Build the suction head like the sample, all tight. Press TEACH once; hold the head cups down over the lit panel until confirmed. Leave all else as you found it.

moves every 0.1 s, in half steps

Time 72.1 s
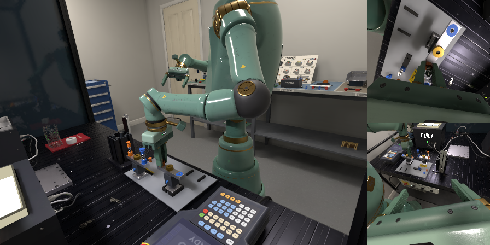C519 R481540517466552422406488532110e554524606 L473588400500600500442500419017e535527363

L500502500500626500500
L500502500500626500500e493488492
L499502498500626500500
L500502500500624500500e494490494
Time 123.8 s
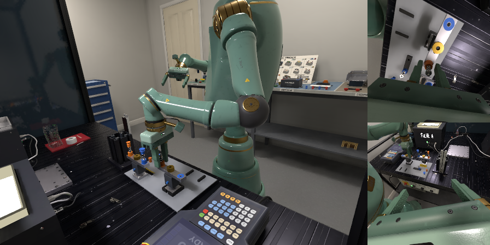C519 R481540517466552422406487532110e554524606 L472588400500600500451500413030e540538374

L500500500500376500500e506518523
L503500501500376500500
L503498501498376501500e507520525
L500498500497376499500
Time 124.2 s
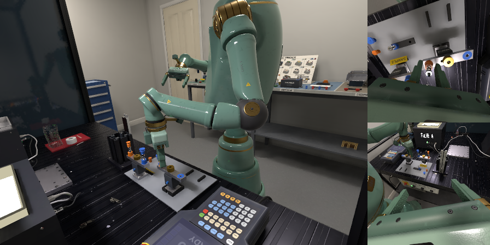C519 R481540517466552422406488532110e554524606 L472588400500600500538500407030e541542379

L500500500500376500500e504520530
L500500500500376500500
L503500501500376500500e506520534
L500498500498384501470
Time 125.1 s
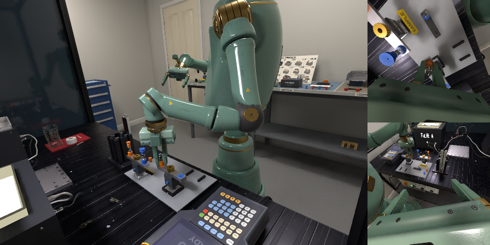C519 R481540517466552422406487532110e554524606 L472587400500600500600500493017e542547387

hold
L500500500500548500500e499494492
L500500500500594500500
L500500500500616500500e498484471
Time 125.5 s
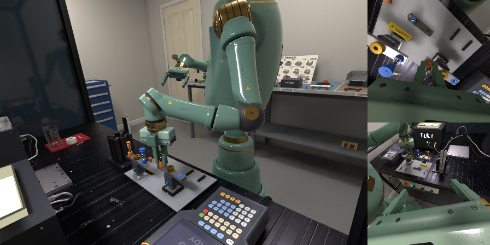C519 R481540517466552422406487532110e554524606 L472588400500600500588500452017e542546385

L500500500502618499500
L500500500502618499500e496484476
L500500500502616499500
L500500500500616500500e496484478
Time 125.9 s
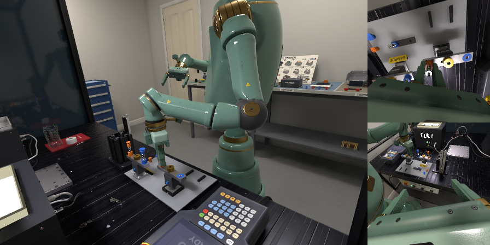C519 R481540517466552422406487532110e554524606 L472588400500600500523500403017e541542379

L500500500500618500500
L500500500500618500500e495486480
L500498500502618499500
L500498500502618499500e496486482
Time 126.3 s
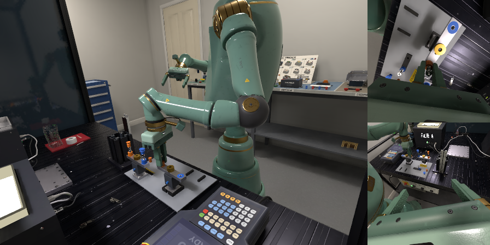C519 R481540517466552422406488532110e554524606 L472588400500600500451500413017e540538374

L500500500502618499500
L500500500501618502500e497486484
L500500500500618500500
L500498500500618500500e493488486
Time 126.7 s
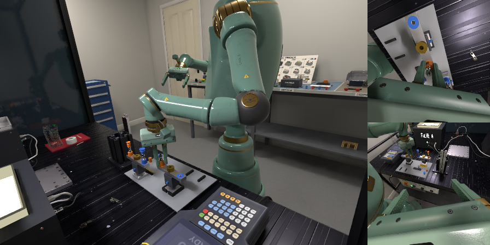C519 R482540517466552422406488532110e554524606 L472588400500600500400500490017e539535371

L500498500502618499500
L500498500502618499500e495488487
L500498500500618500500
L500498500500618500500e493486487
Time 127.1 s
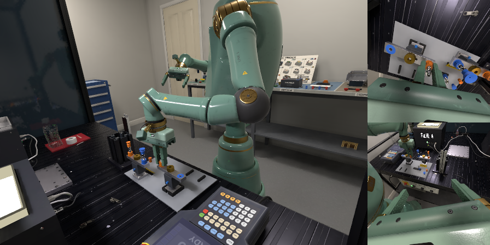C519 R481540517466552422406487532110e554524606 L472588400500600500427500568017e537532368

L500498500500616500500
L500498500500616500500e494486489
L500498500500618500500
L500498500500618500500e492488490
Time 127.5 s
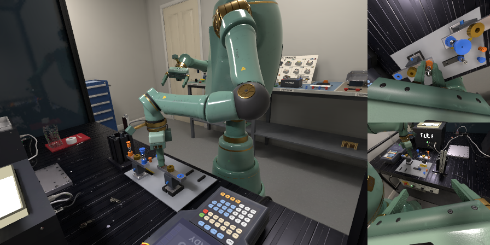C519 R481540517466552422406487532110e554524606 L472588400500600500503500600017e536529365

L500498500500618500500
L500498500500618500500e492488490
L500498500500610500514
L499498498500570500513
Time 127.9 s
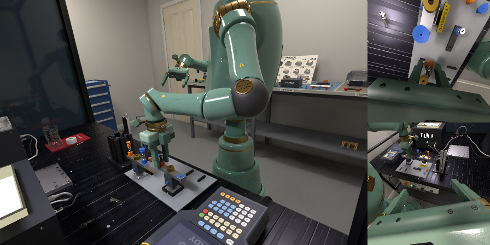C519 R481540517466552422406487532110e554524606 L472588400500600500573500568031e534527363

L500500500500528500500
hold
L500500500500492500500e504506505
L502498499500450500500e505510509
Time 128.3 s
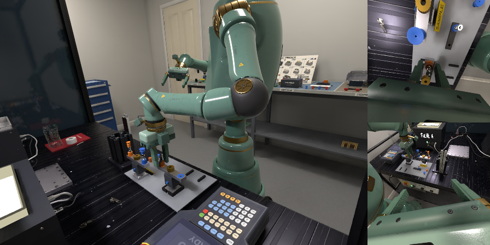C519 R481540517466552422406487532110e554524606 L472588400500600500573500568030e534526363

L502500499500404500500
L501500502500380500500e506514511
L500500500500376500500
L500500500500376500500e509516514
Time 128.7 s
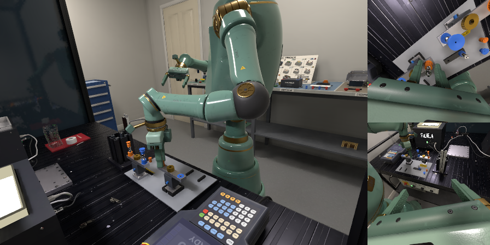C519 R481540517466552422406488532110e554524606 L472588400500600500498500600030e535529365

L502500499500376500500
L500500500500374500500e507518514
L500498500498374501500
L500500500497376499500e506518517
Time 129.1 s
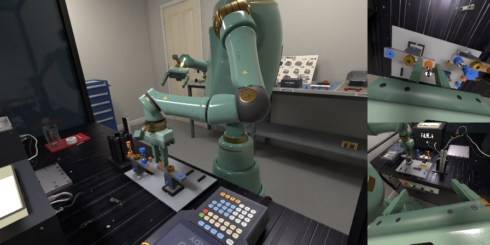C519 R481540517466552422406488532110e554524606 L472588400500600500420500560030e537532367

L500500500499378498500
L501500502500376500500e509518518
L502498499498376501500
L502498499500376500500e509518518
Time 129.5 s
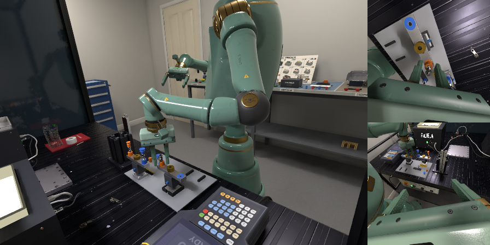C519 R481540517466552422406488532110e554524606 L472588400500600500403500476030e539535371

L500500500500376500500
L500500500500376500500e505518521
L500500500499376498500
L503500501499376498500e506518523
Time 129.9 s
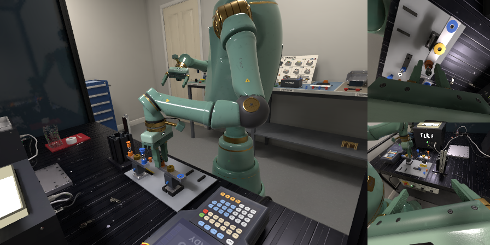C519 R481540517466552422406487532110e554524606 L472588400500600500458501409030e540538374

L500500500498376501500
L501500502498376501500e507520527
L500500500500374500500
L500500500500376500500e506520528
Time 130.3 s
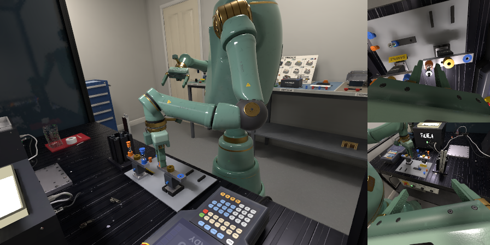C519 R481540517466552422406488532110e554524606 L472588400500600500545500411030e541542380

L500500500500376500500
L503500501500376500500e503520533
L502498499497384499470
L500498500497426499500
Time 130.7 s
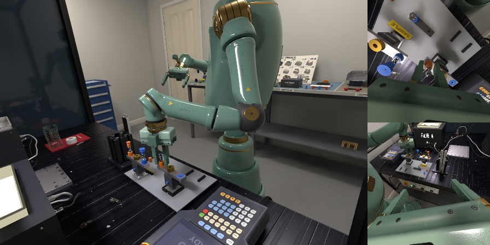C519 R481540517466552422406488532110e554524606 L472588400500600500597500474018e542546386

L500500500500470500500
L500500500
hold
hold
L500500500500550500500e499494492
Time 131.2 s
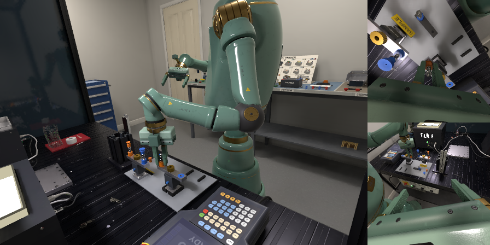C519 R481540517466552422406487532110e554524606 L472588400500600500598500479017e542546386

L500500500500600500500
L500500500500624500500e498482471
L500500500500624500500
L500498500502624499500e497484473
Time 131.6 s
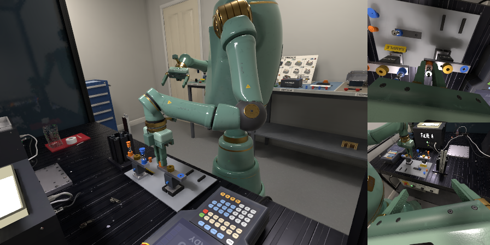C519 R481540517466552422406487532110e554524606 L472588400500600500554500416017e541543381

L499498498502624499500
L499498498502624499500e496484476
L500500500501624502500
L500500500501624502500e495484480
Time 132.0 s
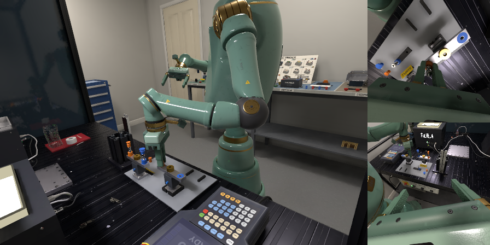C519 R481540517466552422406488532110e554524606 L472588400500600500468500405017e540539376

L500498500500624500500
L498498501500624500500e491484482
L498498501502624499500
L500498500502624499500e494484483
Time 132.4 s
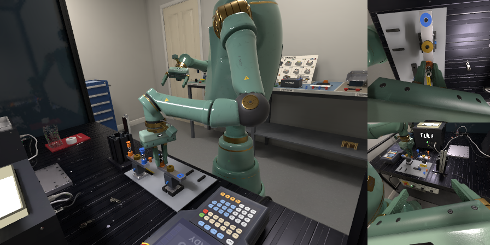C519 R481540517466552422406487532110e554524606 L472588400500600500406500465017e539536371

L500498500500624500500
L501498502500626500500e495486485
L501498502500626500500
L500498500502624499500e495486487
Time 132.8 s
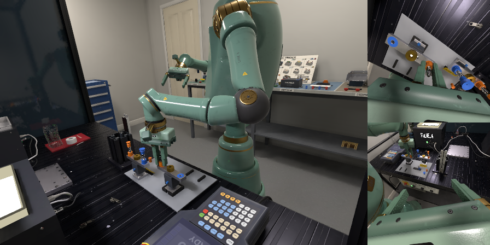C519 R481540517466552422406488532110e554524606 L472588400500600500415500552017e537532368

L500498500502624499500
L500498500500624500500e493486487
L500498500501624502500
L500498500500624500500e493486487
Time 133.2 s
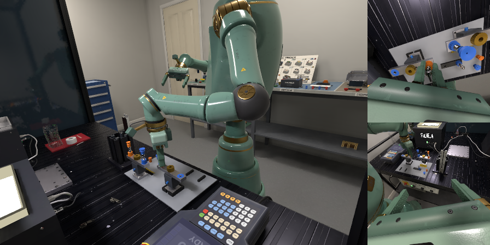C519 R481540517466552422406488532110e554524606 L472588400500600500487500599017e536529365

L500498500500624500500
L500498500500624500500e492488490
L500498500500616500514
L500498500500576500513
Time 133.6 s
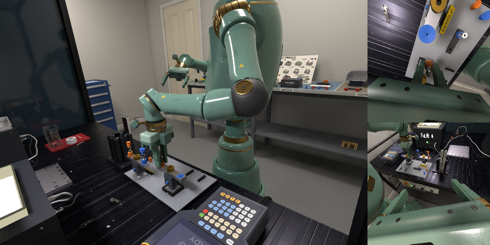C519 R481540517466552422406488532110e554524606 L472588400500600500568500574032e534526363

hold
hold
L502500499500492500500
L502500499500450500500e507510508
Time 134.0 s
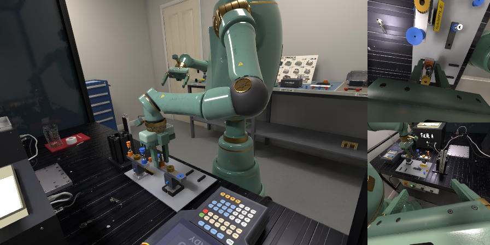C519 R481540517466552422406487532110e554524606 L472588400500600500576500565030e534526362

L500500500500404500500
L500500500500380500500e508516512
L500500500500376500500
L502500499500376500500e509516514
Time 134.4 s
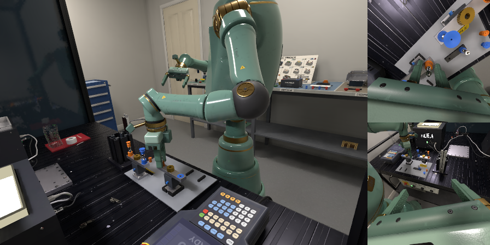C519 R481540517466552422406488532110e554524606 L472588400500600500520500598030e535528364

L500498500498376501500
L502500499498376501500e508518516
L501500502500376500500
L501500502500376500500e506518517
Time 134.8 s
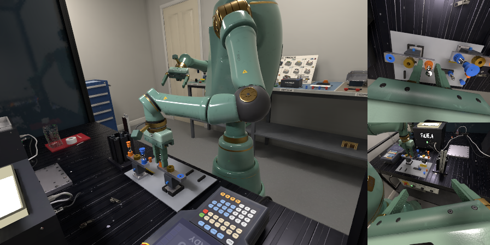C519 R481540517466552422406488532110e554524606 L472588400500600500428500569030e537532367

L500498500499376498500
L502500499499376498500e506518517
L502500499500376500500
L500500500498374501500e507518521
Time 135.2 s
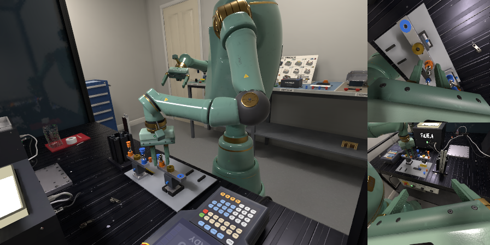C519 R481540517466552422406488532110e554524606 L472588400500600501400500498030e539535370

L500500500497376499500
L500500500500376500500e505518521
L500500500500376500500
L503500501500376500500e506520523
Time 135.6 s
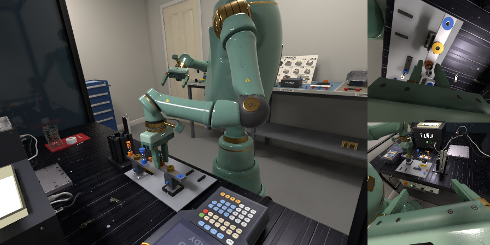C519 R481540517466552422406488532110e554524606 L472588400500600500448500414030e540538374

L500498500500376500500
L501500502499376498500e506520528
L500500500497376499500
L502500499498376501500e506520530
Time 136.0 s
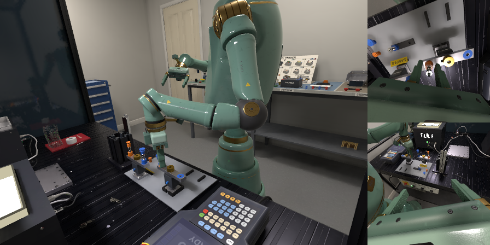C519 R481540517466552422406487532110e554524606 L472588400500600500535500406030e541542380

L500498500498376501500
L501500502500376500500e504520535
L500500500500384500470
L502500499500424500500
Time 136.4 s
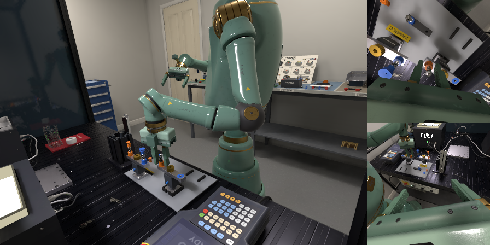C519 R481540517466552422406487532110e554524606 L472588400500600500591500457029e542546386

hold
hold
hold
hold
L500500500500550500500e499494490
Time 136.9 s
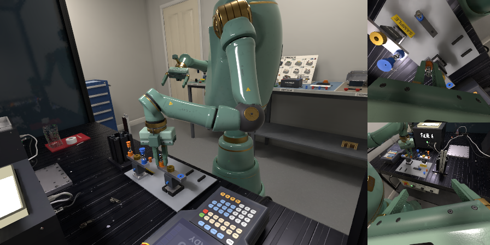C519 R481540517466552422406488532110e554524606 L472588400500600500598500479017e542546387

L500500500500598500500
L500500500500622500500e496482470
L499500498500624500500
L499498498500624500500e494482472
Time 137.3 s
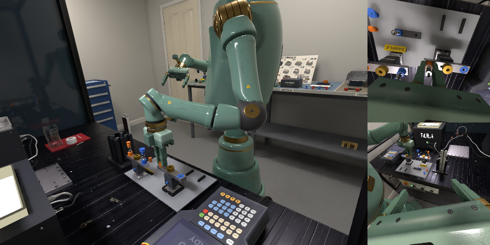C519 R482540517466552422406487532110e554524606 L472588400500600500563500423018e541543381

L500498500502624499500
L498498501502624499500e494484477
L498498501501624502500
L498498501501624502500e495484480
